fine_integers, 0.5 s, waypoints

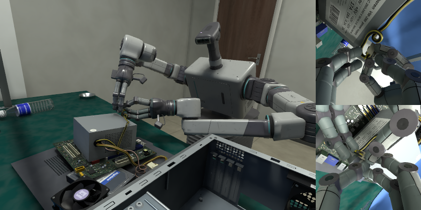R 806 -9 143, 41 26 -87, 52 72 46, 0, tips 0 -6 143, 12 9 146, -12 -6 141. L 779 0 134, 77 -64 -5, 39 40 83, 19, tips 0 19 146, 12 -18 147, -12 -17 146. Camera 1114 528 355, -65 -70 -31, -74 67 5
80629,-933,14260,9132,26216,5668,0,0,-561,14341,1151,887,14632,-1152,-555,14138,77885,36,13442,12074,10949,2211,1886,0,1856,14563,1151,-1767,14689,-1152,-1712,14629

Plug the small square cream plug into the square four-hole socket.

80464,-762,14157,9134,26254,5675,0,0,2478,12135,1152,-2632,12235,-1152,-2338,12842,76088,882,13433,12338,10698,2608,3348,0,2556,14563,1152,-2731,14644,-1151,-2364,14634
